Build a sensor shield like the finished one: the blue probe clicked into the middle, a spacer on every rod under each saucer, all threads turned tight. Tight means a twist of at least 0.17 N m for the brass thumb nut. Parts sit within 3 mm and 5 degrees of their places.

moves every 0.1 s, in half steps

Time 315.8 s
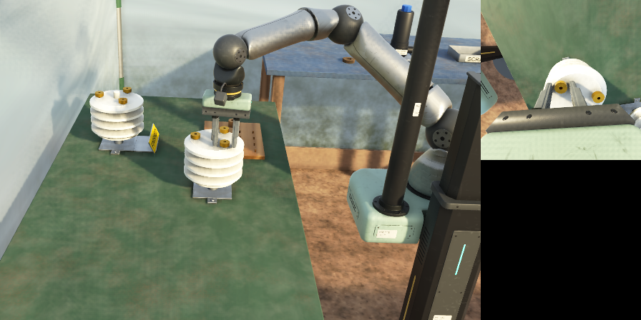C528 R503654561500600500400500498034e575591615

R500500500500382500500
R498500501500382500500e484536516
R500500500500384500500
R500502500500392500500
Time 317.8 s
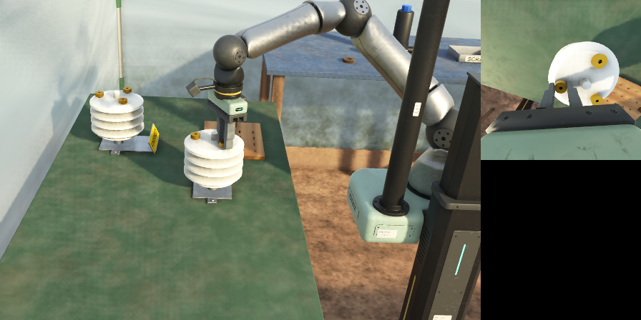C528 R503654561500600500461500592024e578582608

R499498498500618500500e511474471
R497498499500618500500
R497498499500616500500
R498498501501616502500
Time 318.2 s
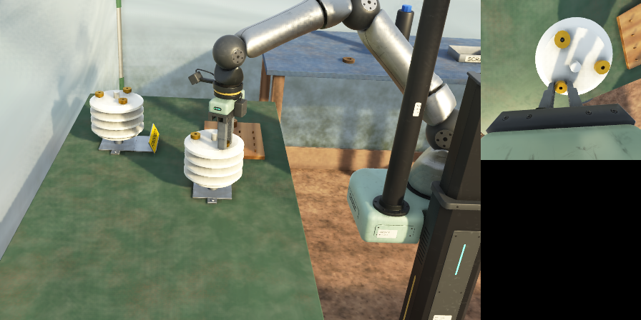C528 R503654561500600500537500593024e581576601

R498498501501618502500e511480471
R498498501500618500500
R498498501500618500500
R500498500500618500500
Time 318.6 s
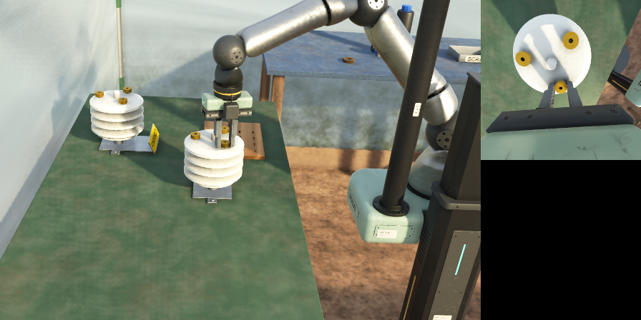C528 R503654561500600500598500519024e583572594

R500498500502618499500
R501498502502618499500e506488474
R501498502500618500500
R501498502500610500500
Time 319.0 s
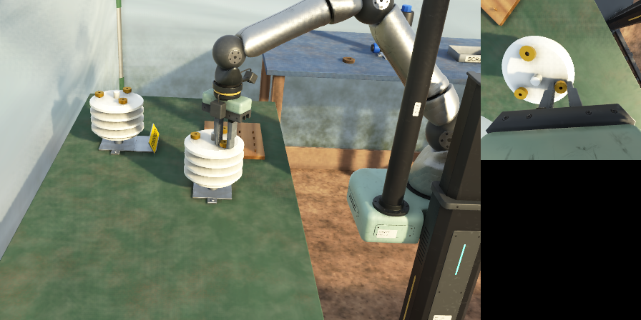C528 R503654561500600500583500444024e585569588

R501498502502568499500
R501498502502524499500
hold
hold
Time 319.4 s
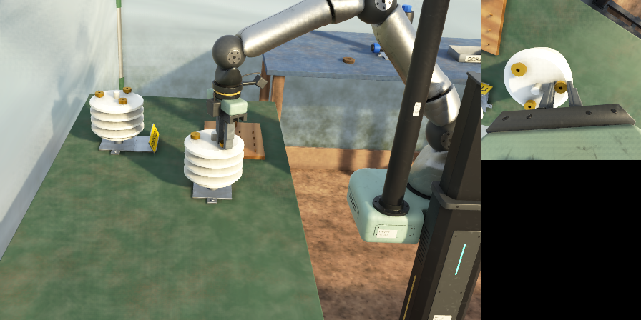C528 R503655561500600500552500415024e585568585

R503498501500450500510
R503498501500400500500
R501500502500382500500e493512532
R499502498500382500500
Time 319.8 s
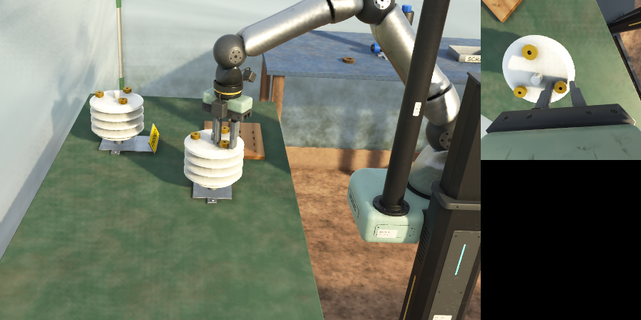C528 R503654561500600500591500459034e585570590

R500500500500382500500
R500498500500382500500e490518536
R500502500500382500500
R498502501500384500500
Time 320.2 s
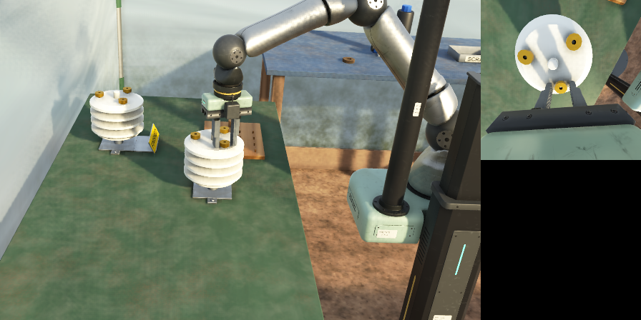C528 R503654561500600500589500545034e583573597

R501500497500382500500
R500500500500382500500e488524535
R501500502500382500500
R500500500500382500500
